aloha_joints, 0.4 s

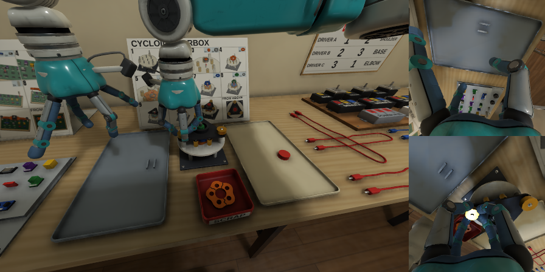R joints 74 20 -73 85 73 -87 166, 437 -12 94, 2 0 -100, 4 -100 0, 14, tips 0 -17 122, 8 0 120, 0 11 120, -24 0 124. L joints 73 46 -73 106 -99 85 -51, 429 156 131, 0 1 -100, -57 -82 -1, 62, tips 0 37 123, 96 0 108, 0 -38 123, -95 0 110. Torso joints 465. Base. Head -10 38. Camera 163 -15 290, 77 -14 -62, -18 -98 0
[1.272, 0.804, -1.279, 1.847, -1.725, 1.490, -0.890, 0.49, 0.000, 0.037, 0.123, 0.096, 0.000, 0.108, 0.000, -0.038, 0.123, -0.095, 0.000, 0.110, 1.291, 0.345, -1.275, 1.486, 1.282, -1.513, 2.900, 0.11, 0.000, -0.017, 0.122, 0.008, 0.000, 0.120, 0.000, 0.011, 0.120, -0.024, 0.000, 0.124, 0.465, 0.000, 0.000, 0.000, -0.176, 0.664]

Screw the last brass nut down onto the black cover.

[1.271, 0.804, -1.279, 1.847, -1.725, 1.490, -0.890, 0.49, 0.000, 0.037, 0.123, 0.096, 0.000, 0.108, 0.000, -0.038, 0.123, -0.097, 0.000, 0.108, 1.312, 0.348, -1.314, 1.496, 1.319, -1.484, 2.452, 0.05, 0.000, -0.018, 0.122, 0.009, 0.000, 0.120, 0.000, 0.012, 0.120, -0.025, 0.000, 0.123, 0.465, 0.000, 0.000, 0.000, -0.176, 0.664]
